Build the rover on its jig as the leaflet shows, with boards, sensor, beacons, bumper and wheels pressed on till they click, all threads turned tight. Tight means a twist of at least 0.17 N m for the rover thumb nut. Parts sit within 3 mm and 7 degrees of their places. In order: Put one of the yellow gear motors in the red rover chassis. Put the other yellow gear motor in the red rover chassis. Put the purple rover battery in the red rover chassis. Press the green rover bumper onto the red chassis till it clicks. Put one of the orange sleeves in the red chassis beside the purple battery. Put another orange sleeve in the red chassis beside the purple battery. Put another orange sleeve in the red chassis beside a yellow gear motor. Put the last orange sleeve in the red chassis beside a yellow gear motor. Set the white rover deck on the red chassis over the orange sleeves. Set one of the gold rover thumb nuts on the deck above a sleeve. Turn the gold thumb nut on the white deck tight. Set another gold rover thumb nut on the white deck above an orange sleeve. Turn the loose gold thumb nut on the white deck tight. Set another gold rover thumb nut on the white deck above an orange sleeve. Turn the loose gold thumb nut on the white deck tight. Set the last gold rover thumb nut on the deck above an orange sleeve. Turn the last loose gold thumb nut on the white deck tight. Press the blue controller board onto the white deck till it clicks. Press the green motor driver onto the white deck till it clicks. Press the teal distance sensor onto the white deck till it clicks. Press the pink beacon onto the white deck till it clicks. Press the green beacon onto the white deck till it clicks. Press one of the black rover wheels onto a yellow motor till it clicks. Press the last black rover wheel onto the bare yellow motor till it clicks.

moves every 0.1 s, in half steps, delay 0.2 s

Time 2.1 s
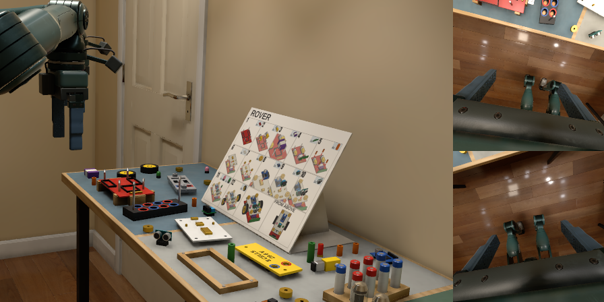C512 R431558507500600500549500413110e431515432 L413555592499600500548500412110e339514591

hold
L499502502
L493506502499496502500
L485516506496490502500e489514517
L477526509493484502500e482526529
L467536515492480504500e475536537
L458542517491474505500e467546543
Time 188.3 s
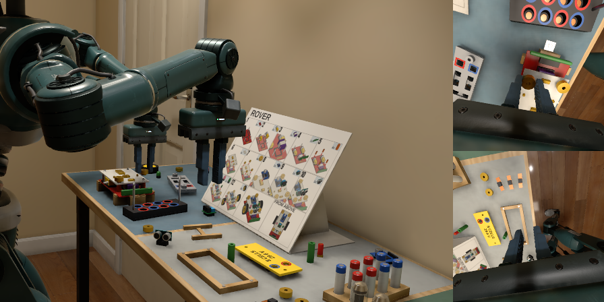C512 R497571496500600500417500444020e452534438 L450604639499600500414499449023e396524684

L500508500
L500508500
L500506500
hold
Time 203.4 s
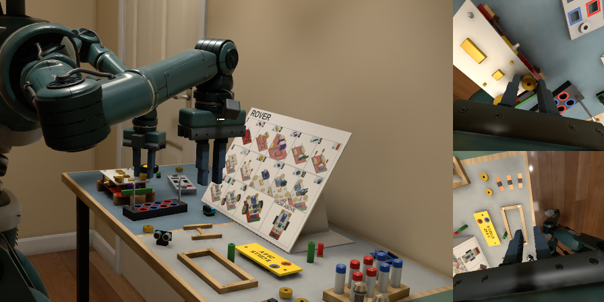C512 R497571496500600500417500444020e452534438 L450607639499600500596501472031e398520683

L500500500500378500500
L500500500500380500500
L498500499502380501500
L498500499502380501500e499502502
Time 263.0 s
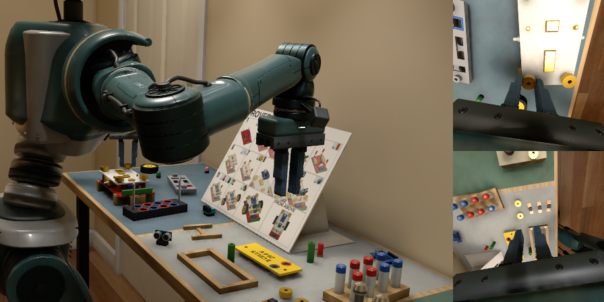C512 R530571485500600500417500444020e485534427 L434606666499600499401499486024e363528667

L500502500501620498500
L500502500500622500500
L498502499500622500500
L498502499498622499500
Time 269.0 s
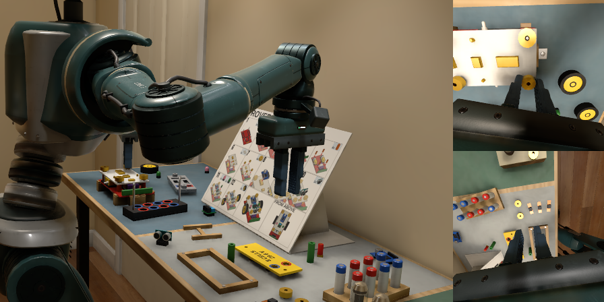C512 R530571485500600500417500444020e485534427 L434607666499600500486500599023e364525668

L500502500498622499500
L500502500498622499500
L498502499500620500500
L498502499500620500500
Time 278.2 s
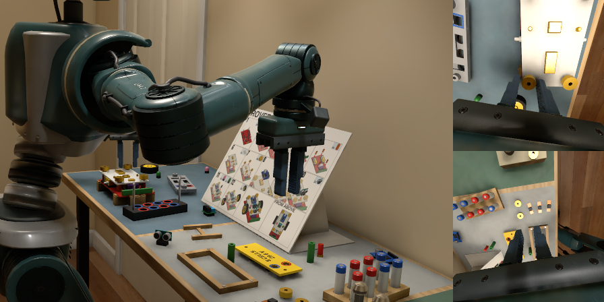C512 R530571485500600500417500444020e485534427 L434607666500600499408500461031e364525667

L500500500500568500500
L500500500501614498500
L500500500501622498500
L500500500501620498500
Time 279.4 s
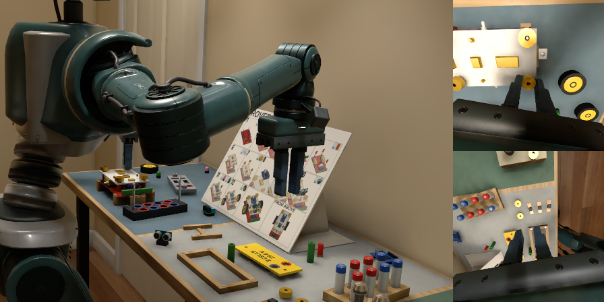C512 R530571485500600500417500444020e485534427 L434607666499600500486500599024e364525668

L500502500500620500500
L500502500500622500500
L500502500498622499500
L500502500498622499500
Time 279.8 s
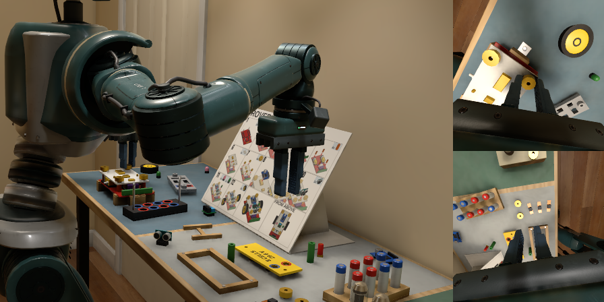C512 R530571485500600500417500444020e485534427 L434607666499600500568501573024e364525668

L500502500501620498500
L500502500501620498500
L500502500498622499500
L500502500498622499500
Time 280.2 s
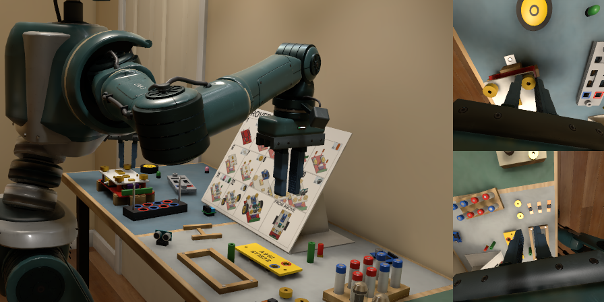C512 R530571485500600500417500444020e485534427 L434607666499600500600501493024e364525668

L500502500500622497500
L500500500500500500500
hold
hold
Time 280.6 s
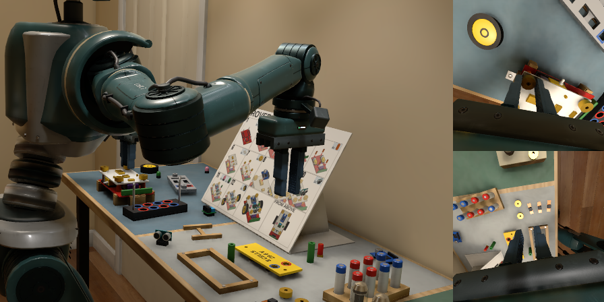C512 R530571485500600500417500444020e485534427 L434607666500600499565500424024e364525668

hold
hold
L500500500500498500510
L500500500500498500508
hold
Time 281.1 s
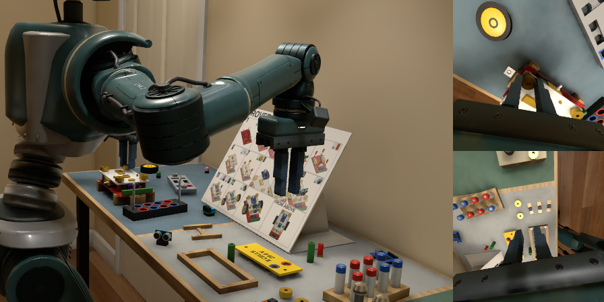C512 R530571485500600500417500444020e485534427 L434607666499600499580501440023e365525668

hold
hold
L500492500
L500478500
L500470500
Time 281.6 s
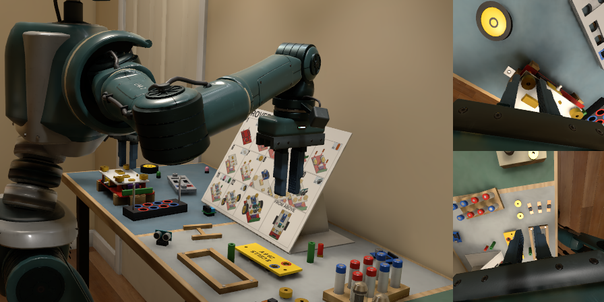C512 R530571485500600500417500444020e485534427 L434607666499600499581501441031e365525668

L500470500
L500482500
L500492500
hold
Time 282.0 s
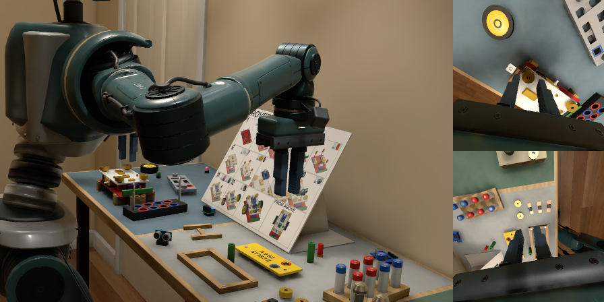C512 R530571485500600500417500444020e485534427 L434601666499600499581501441031e363523667

hold
R503502503500500500540 L500496500
R519510518505504504540 L502470501
R538520539511508506540 L499438502
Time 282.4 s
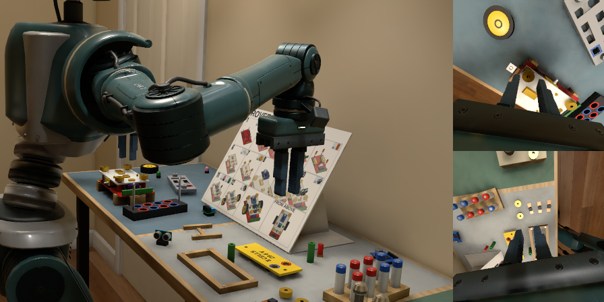C512 R530571485500600500417500444020e485534427 L434601666499600499581501441031e363523667

R559530558515512510500 L495412503500496500500
R571536571520514511500 L492402504500486500500
R579540577521516512500 L491426505500456500500
R582542580522516510500 L489456507498428499500
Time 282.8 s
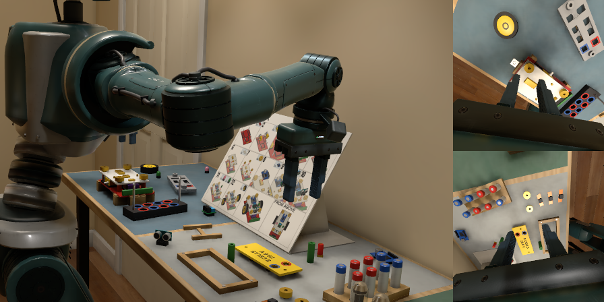C512 R539575494494599509414500449053e493531430 L433586667499600500582500443031e360519665

R582542582524516509500 L491472508498412499500e486490489
R582540582524516509500 L491474508500410500500e489494491
R584538581524516509500e564494567 L488474508500410500500e490492490
R585540579525518507500 L488476508500416500500
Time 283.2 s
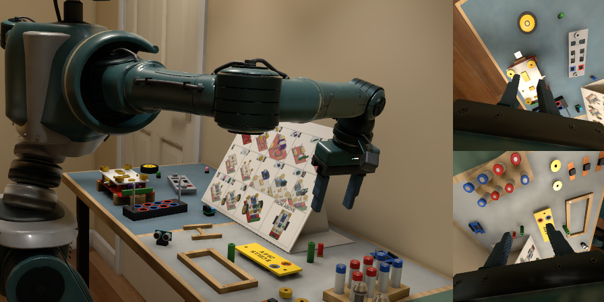C512 R556584512488596526408499460061e509527442 L431576668500600499600500493031e357515661

R585538579525518505500 L493486505500448500500
R585540582525516505500 L496496502
R585540582526516506500 L499500502500498500500
R582544577525516505500
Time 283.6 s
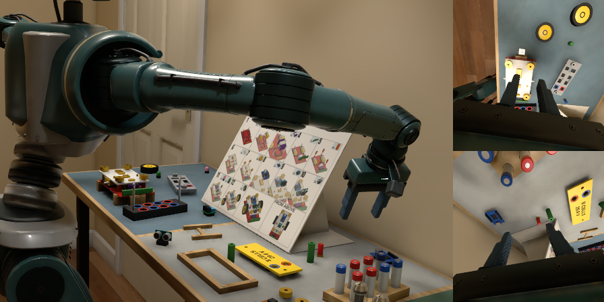C512 R574593529486589544404500471061e522528457 L429572669500600500592500540031e355513660

R568558563520514504500
R550570546514510501500
R527568524508506499500
R511554509
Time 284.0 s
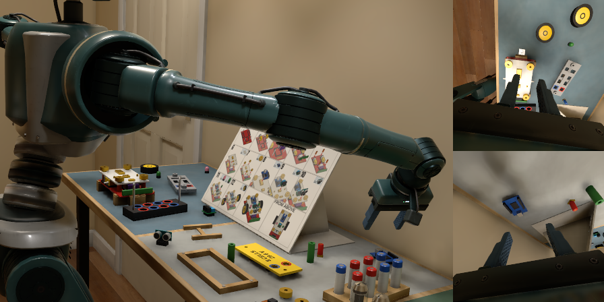C512 R590604544488580559402499481061e531538478 L429572669500600500592500540031e355513659

R503530500
hold
R500500500
hold
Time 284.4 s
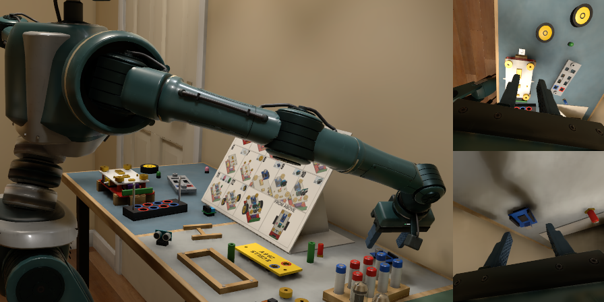C512 R592613546489578561401500483061e531546487 L429572669500600500592500540031e355513659

R502502501500504500500
R506512502500520500500
R506526502500534500500
R503532503500526500500
R502532501500510500460
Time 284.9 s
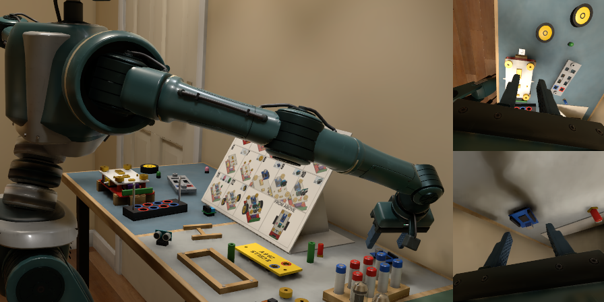C512 R593614546493579562401500489061e531546485 L429572669500600500592500540031e355513659

R502520501500502500460
R500506500500500500460
R500500500500500500460
R500500500500500500460
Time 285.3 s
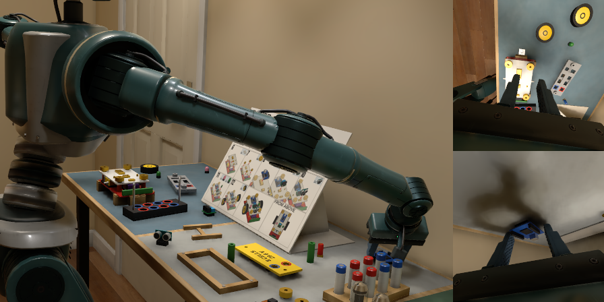C512 R593621547501579562400500501045e530549483 L429572669500600500592500540031e355513659

hold
hold
hold
R493470499500498500500e502472481
R483438499
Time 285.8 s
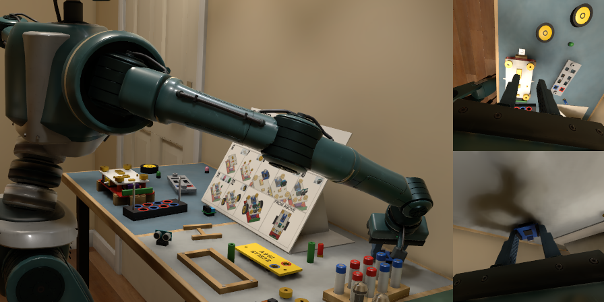C512 R593620547501578562400500501037e530549483 L429572669500600500592500540031e355513659

R458412494500494500500
R431406490500490500500
R408412487500486500500
R390426486499484502500
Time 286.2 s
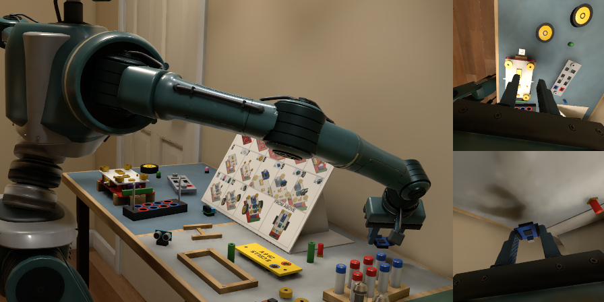C512 R589609546499579562400500499037e529540474 L429572669500600500592500540031e355514659

R381438491500482503500
R379446497500482503500
R377452511500482503500
R378456527500482500500
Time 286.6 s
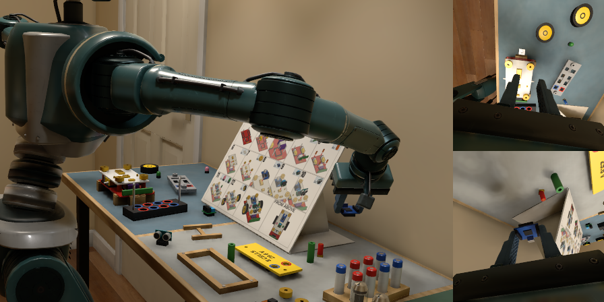C512 R563591543492579561401500487037e519530453 L429572669500600500592500540031e355514659

R383462549500484500500e494480495
R390468565499486502500
R399476580499486502500
R406482591502488501500
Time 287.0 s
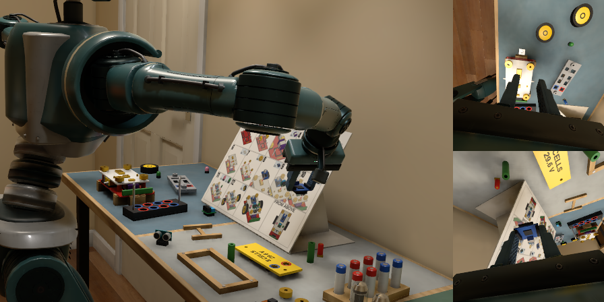C512 R541583549486579560403500477037e516527449 L429572669500600500592500540031e355514659

R411486597502488501500
R412488596500488500500e547476595
R410492595500490500500e542470604
R409496593502490501500
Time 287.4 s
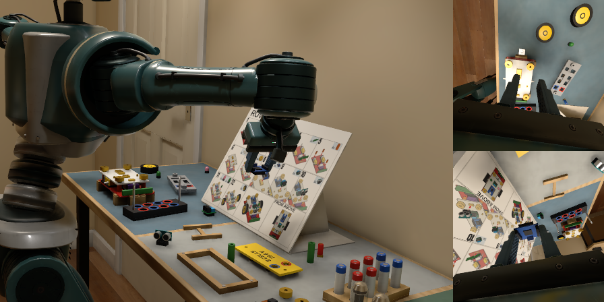C512 R517579570479579557406499466037e527522467 L429572669500600500592500540031e355514659

R407502592502490501500
R407506592500490500500
R409508593501490498500e508486630
R408514591503492500500e494494634
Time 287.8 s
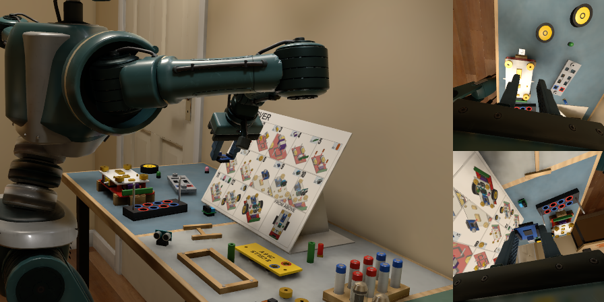C512 R500578588475579556408499460037e532518486 L429572669500600500592500540031e355513659

R413522584502494501500e486502622
R421528578500496500500
R441528563500496500500
R461522545
